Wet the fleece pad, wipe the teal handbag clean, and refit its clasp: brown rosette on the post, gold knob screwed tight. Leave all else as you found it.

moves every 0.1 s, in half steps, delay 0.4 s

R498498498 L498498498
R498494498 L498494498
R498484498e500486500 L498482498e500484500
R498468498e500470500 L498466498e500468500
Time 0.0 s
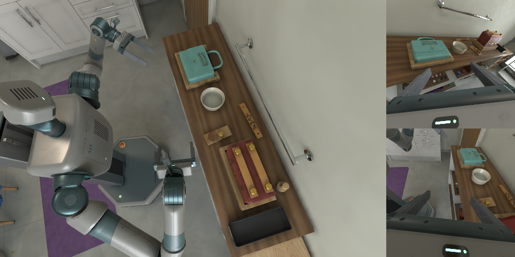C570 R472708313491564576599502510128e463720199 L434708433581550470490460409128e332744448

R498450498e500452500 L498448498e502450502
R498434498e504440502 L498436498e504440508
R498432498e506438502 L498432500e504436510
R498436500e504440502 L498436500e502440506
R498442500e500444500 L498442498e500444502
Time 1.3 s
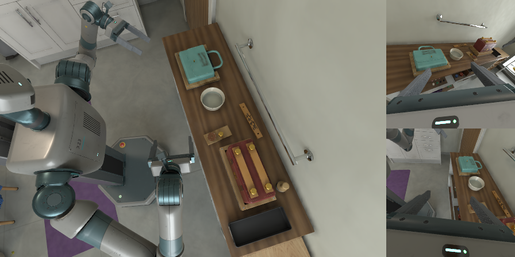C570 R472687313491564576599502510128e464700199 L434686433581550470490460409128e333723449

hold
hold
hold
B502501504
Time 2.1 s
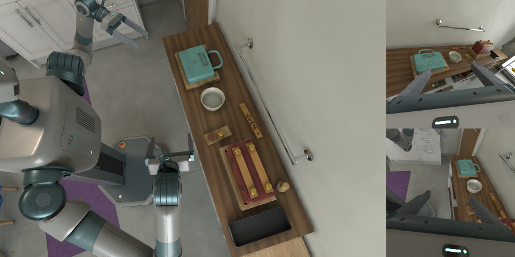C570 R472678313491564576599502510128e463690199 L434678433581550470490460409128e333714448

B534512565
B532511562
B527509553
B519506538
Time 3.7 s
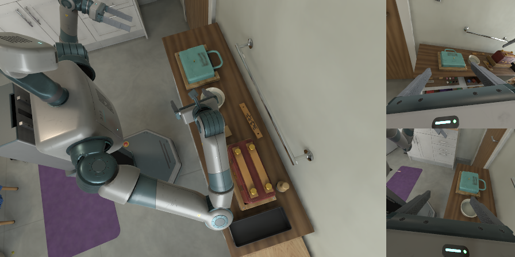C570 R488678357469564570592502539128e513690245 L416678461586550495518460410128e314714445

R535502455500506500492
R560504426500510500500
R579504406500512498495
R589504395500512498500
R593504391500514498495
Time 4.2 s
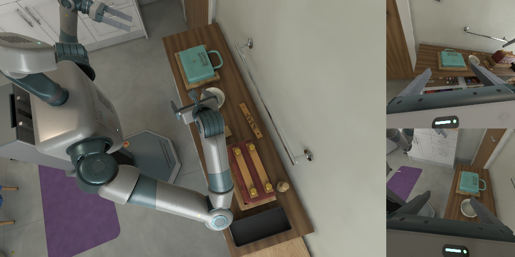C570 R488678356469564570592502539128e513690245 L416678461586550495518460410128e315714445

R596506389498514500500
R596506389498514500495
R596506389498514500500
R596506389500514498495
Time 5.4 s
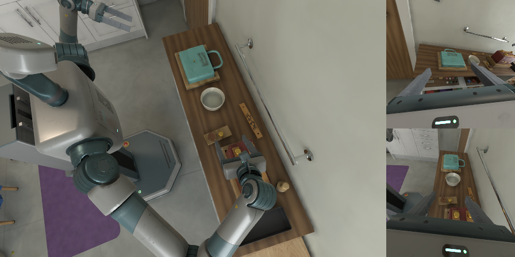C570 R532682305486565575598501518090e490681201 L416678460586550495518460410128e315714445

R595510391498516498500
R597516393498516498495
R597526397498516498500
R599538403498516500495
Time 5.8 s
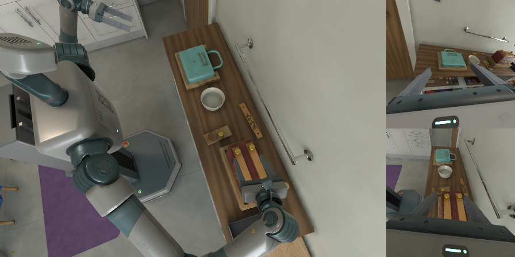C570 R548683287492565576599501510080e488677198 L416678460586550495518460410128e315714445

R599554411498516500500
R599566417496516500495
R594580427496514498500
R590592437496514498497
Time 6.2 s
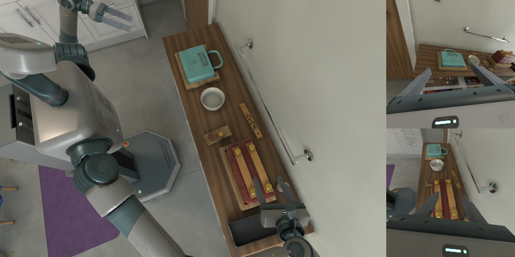C570 R562685272498565576600501503075e489675198 L416678460586550495518460410128e315714445

R582604451496514498500
R569610466496512500500
R549600484
R528582497
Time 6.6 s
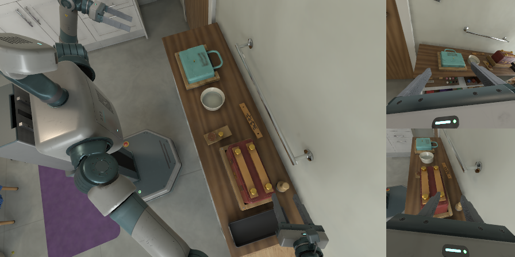C570 R579697256504565576600501494062e496676205 L416678460586550495518460410128e315714445

R512552502
hold
hold
hold
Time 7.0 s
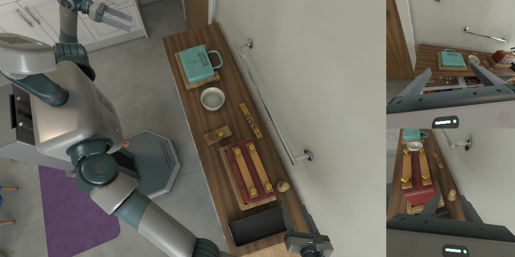C570 R590713250508566575599501488062e501678213 L416678460586550495518460410128e315714445

hold
hold
hold
hold
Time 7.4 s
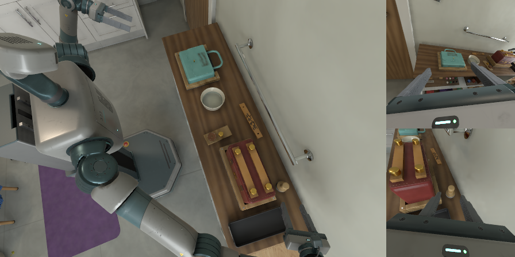C570 R591718250509567574599501488062e501679214 L416678460586550495518460410128e315714445

R496494502
hold
hold
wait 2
R500510514498500500497
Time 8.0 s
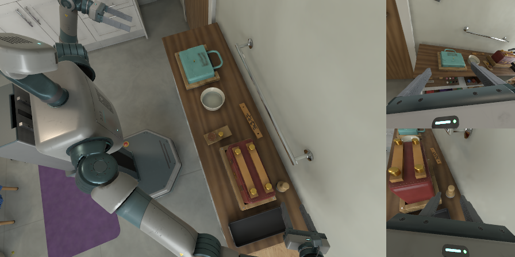C570 R591718251509567574599501488062e501679213 L416678460586550495518460410128e315714445

R503526532
R506548556496500500496
R510560572496502500492
R511568580496500500500
R510568578496500500500
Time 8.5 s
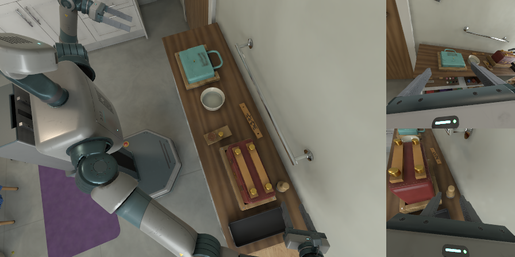C570 R591719251509567574599501488059e501679213 L416678460586550495518460410128e315714445

R508560568
R506548556
R505538544
R503530534
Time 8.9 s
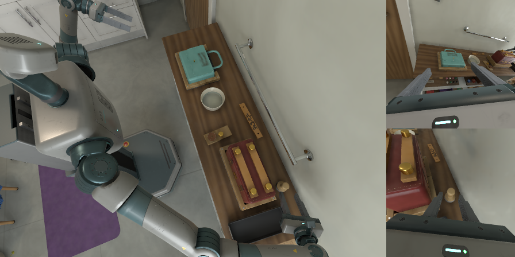C570 R593730264509569572599501488051e503686219 L416678460586550495518460410128e315714445

R501520522e501516520
hold
R498502504
hold
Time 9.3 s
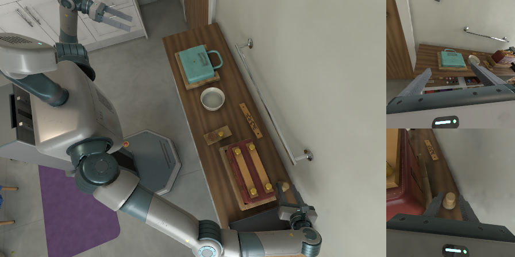C570 R594737272509569572599501488051e503689223 L416678460586550495518460410128e315714445

hold
R498498500498500500460
R498498500498500500460
R498498500500500498460
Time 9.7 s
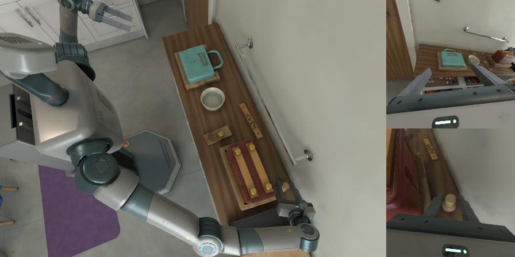C570 R595739274509569572599500487051e504691225 L416678460586550495518460410128e315714445

R498496500500500498490
R498496500500500500490
R498496500500500500490
hold
R498498500
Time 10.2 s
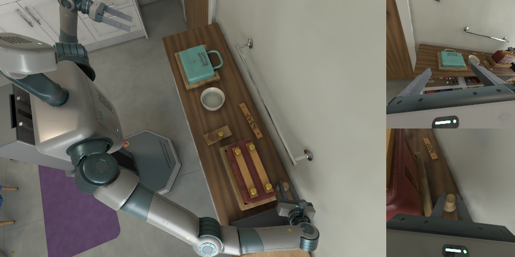C570 R595739274509570571599500487030e504691225 L416678460586550495518460410128e315714445

hold
hold
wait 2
R500472498
R500442494
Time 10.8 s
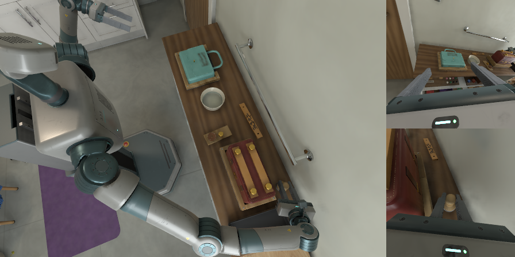C570 R595739274509570571599500487029e503691225 L416678460586550495518460410128e314714445

R500402488
R498376486
R492362486
R482356489
R464358493
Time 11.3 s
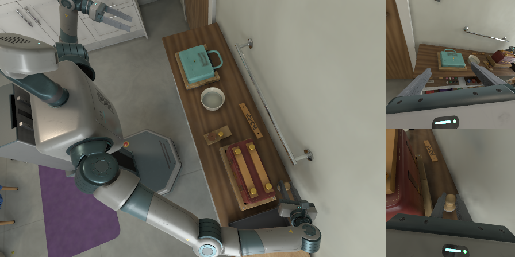C570 R595734273509570571599500487029e504690224 L416678460586550495518460410128e314714445

R446362496e479468453
R430370502
R420378511
R415390533
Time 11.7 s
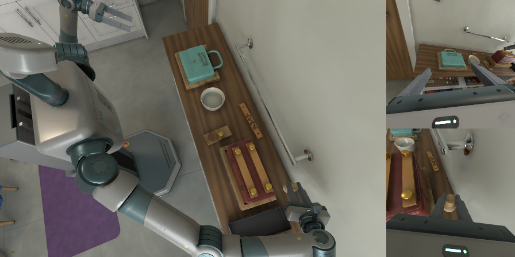C570 R594713271509570571599500487029e504682219 L416678460586550495518460410128e315714445

R416404559502500500500
R419426588502502500500
R425448608
R428476622502502502500
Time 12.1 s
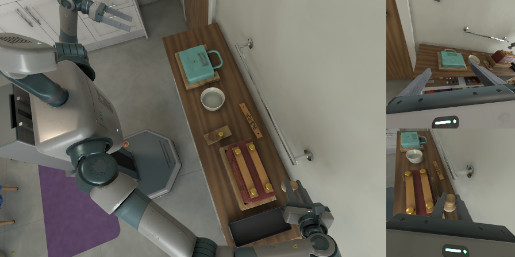C570 R583692272510570571599499487029e500677211 L416678460586550495518460410128e315714445

R430498628502502502500
R430516628
R430526626502502500500e509542532
R430532624502502500500
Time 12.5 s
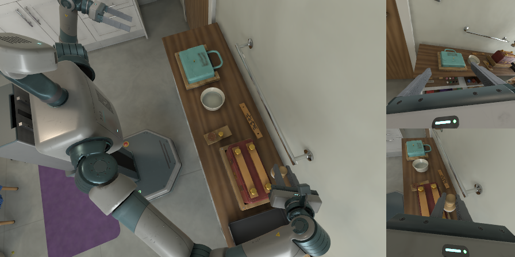C570 R571681286511570571599499486029e497675206 L416678460586550495518460410128e315714445

R430534624502502500500
R432536624502502500500
R432534624502504500500
R432536622
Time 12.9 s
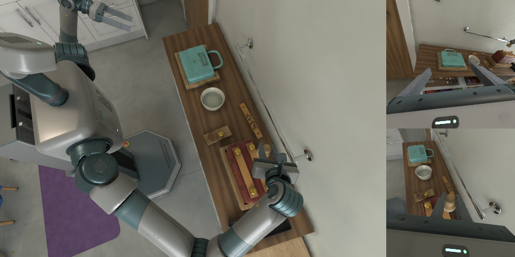C570 R560683306511570571599500484029e498680210 L416678460586550495518460410128e315714445

R430534622
R430534622500502500500
R432534624500502500500
R432536622500504500500
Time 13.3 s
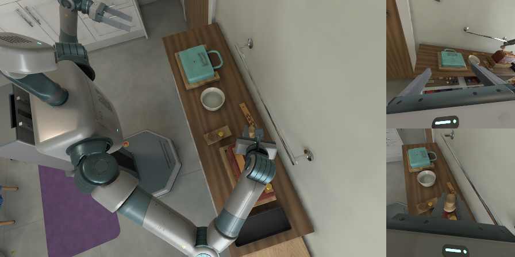C570 R550690327513570571598500482029e501686218 L416678460586550495518460410128e315714445

R432540622
R432546618
R434552616502502500500
R436558614502504500500
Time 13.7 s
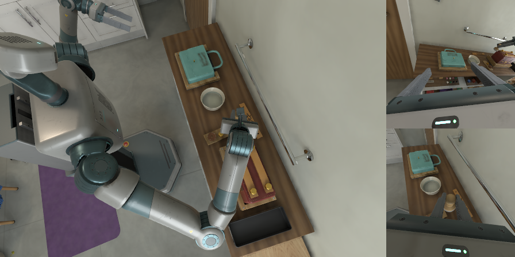C570 R538696349514570570598500481029e506695234 L416678460586550495518460410128e314714445

R439566610
R441572606
R445574598500502500500
R453566581
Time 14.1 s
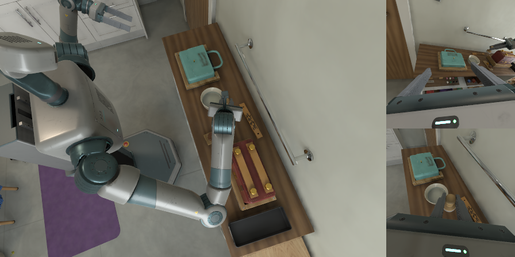C570 R529703366515570570598500479029e508701246 L416678461586550495518460410128e314714445

R464554559500502500500
R477532533
hold
R496504504
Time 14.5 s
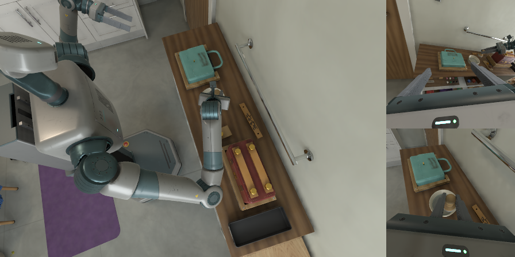C570 R519717386516570570597500478029e504712265 L416678461586550495518460410128e314714445

hold
hold
hold
hold
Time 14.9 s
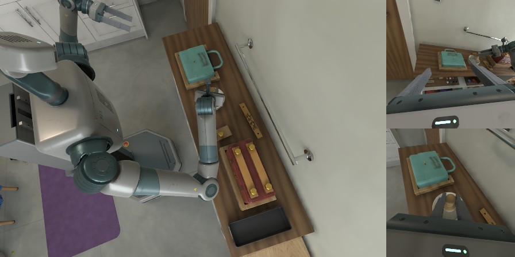C570 R516721390516570570597500477029e502715269 L416678461586550495518460410128e315714445

R498498496
R500498494
hold
R500498494
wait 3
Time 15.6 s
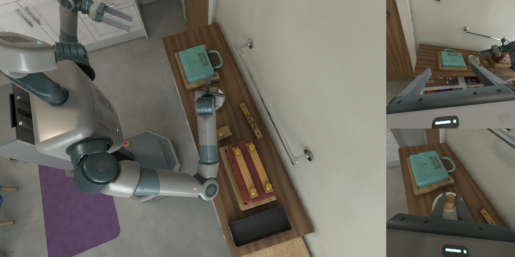C570 R517721390516570570597500477029e502715269 L416678461586550495518460410128e315714445

R500518500
R500538502
R500558504
R500566502
R500564500
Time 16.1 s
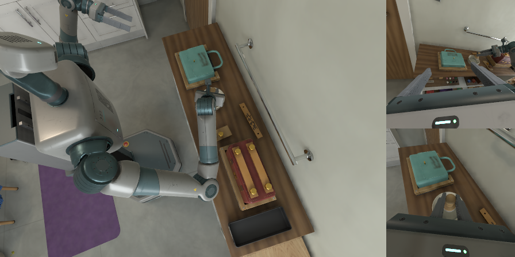C570 R517721390516570570597500477029e502715268 L416678461586550495518460410128e315714445

R500554498
R498536498
hold
hold
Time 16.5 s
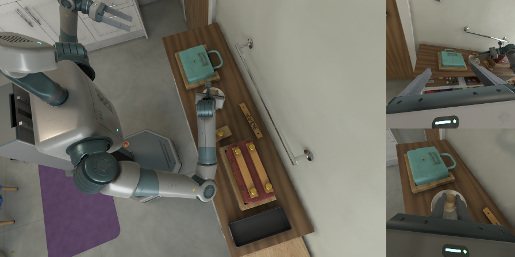C570 R517730391516570570597500477029e498720267 L416678461586550495518460410128e315714445

hold
hold
R500474498
R500448498
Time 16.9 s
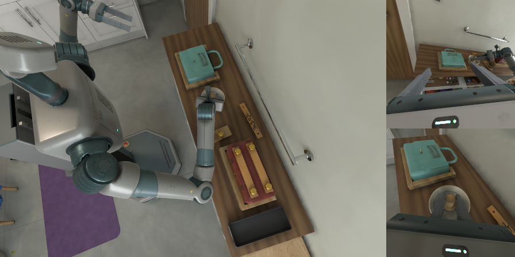C570 R517736391516570570597500477030e496722266 L416678461586550495518460410128e315714445

R498420502500502498500
R496410512
R491422536500508500500
R488444562500514500500
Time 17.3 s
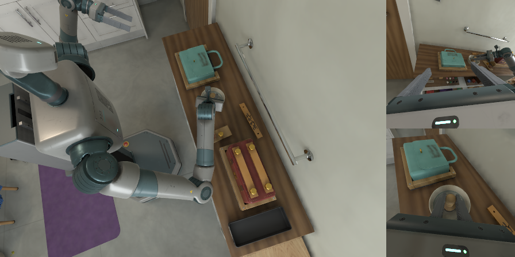C570 R517735391516570570597500477030e497720266 L416678461586550495518460410128e315714445

R483468592500520500500
R479482611500526500500
R474488625500528500500
R474490629502528500500
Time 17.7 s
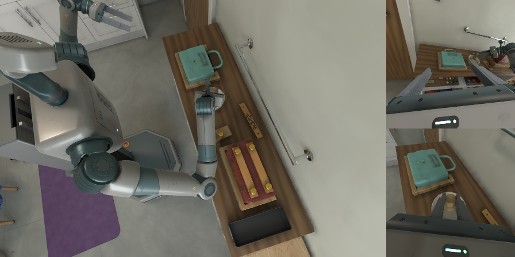C570 R516722394518570569597500475029e502716275 L416678461586550495518460410128e315714445

R474492629502528498500
R474494623502528498500e474466633
R479500607500524498500e491452608
R483510584500520498500e504448578
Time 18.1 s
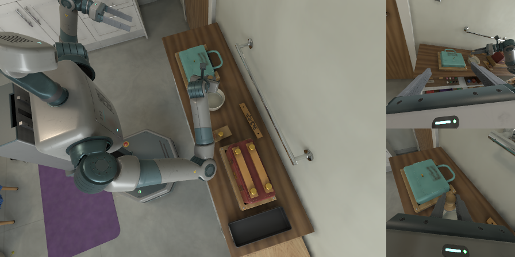C570 R514719409526570567593500464029e500716292 L416678461586550495518460410128e314714445

R490522554e513458542
R493528528502506500500e516470514
R498524510e514480500
Re508490498
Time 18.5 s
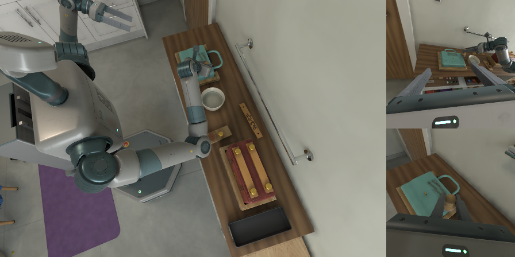C570 R510719430536570562587500450029e496712314 L416678461586550495518460410128e314714445

hold
hold
hold
hold
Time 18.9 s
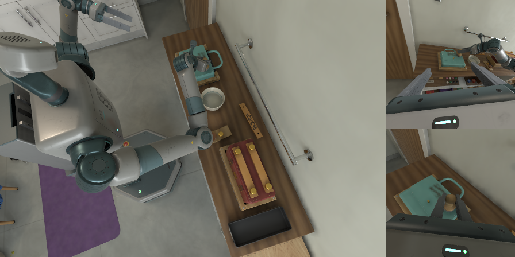C570 R509723437540569560584500445030e498706319 L416678461586550495518460410128e315714445

hold
hold
hold
R489502522e505476522
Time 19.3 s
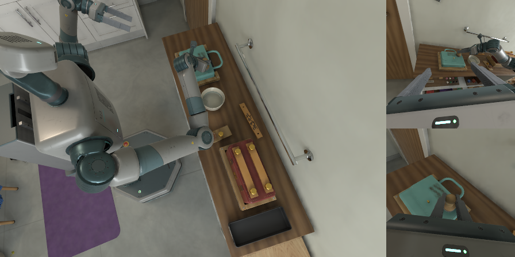C570 R509723437539569560584500445029e498705319 L416678461586550495518460410128e315714445

R483502547e505458542
R474502575e502438566
R471502589e498426578
R467502595500500500500e491418584
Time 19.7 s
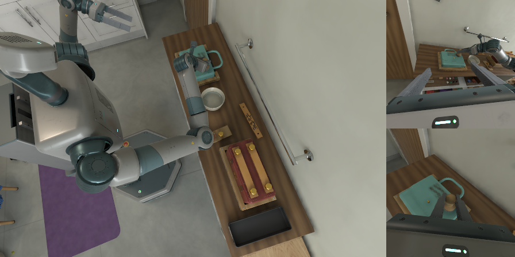C570 R509723437539569560584500445029e498705319 L416678461586550495518460410128e315714445

R467502595e485414586
R475502587e482418579
R486502574e480430567
R507502544e491452538
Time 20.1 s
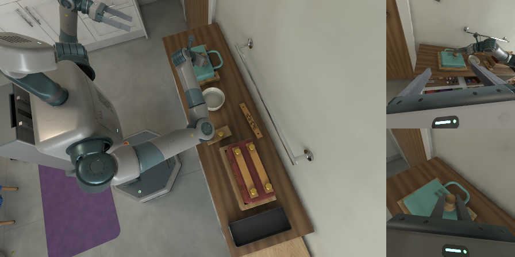C570 R506723447540570560584500445030e499697327 L416678461586550495518460410128e315714445

R526502511
R535502467
R538502431
R533502409
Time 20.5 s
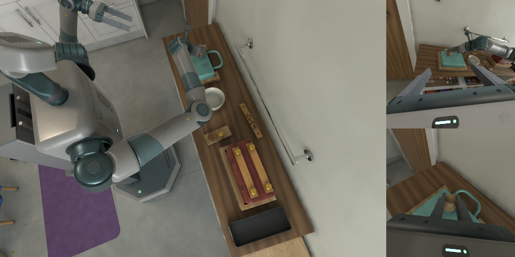C570 R502723462540570560583500445030e497684340 L416678461586550495518460410128e315714445

R531502399
R529502399
R527502403
R518502425
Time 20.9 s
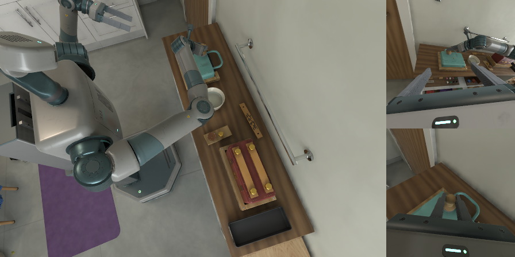C570 R506723461540569561584500445029e500681337 L416678461586550495518460410128e315714445

R505502454
R490502500
R481502539
R472502571e464488573
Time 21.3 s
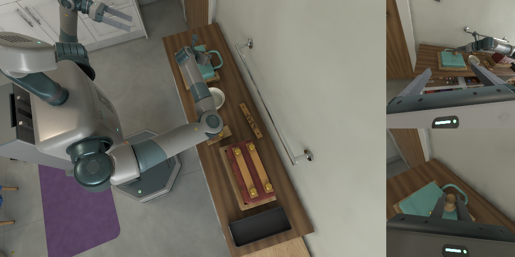C570 R511723445540569561584500445029e508684323 L416678461586550495517460410128e315714445

R469502589
R467502597
R465502595
R465502581
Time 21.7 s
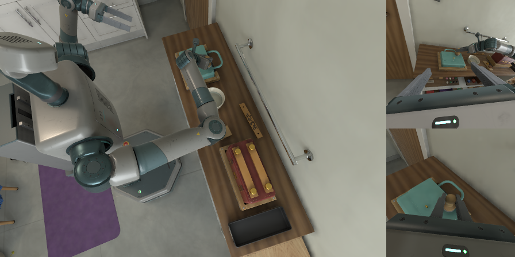C570 R511723444539570560583500445029e508684324 L416678460586550495518460410128e315714445

R468502559
R477502521
R487502484
R504502444
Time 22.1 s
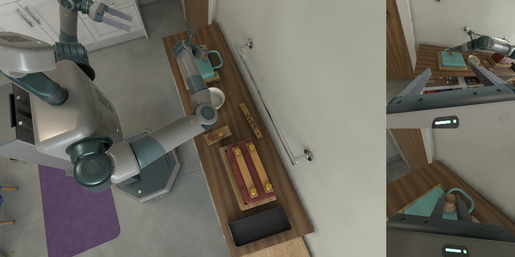C570 R507723457540570560583500445030e502681335 L416678461586550495518460410128e315714445

R517502416
R527502403
R529502397
R531500397e551506414
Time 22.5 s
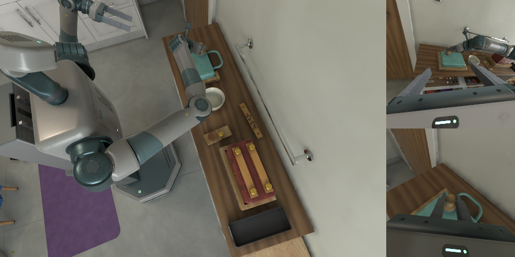C570 R503723463540569560583500445029e499682339 L416678461586550495518460410128e314714445

R531494395e549500411
R535478395e551488410
R537458397
R535448411
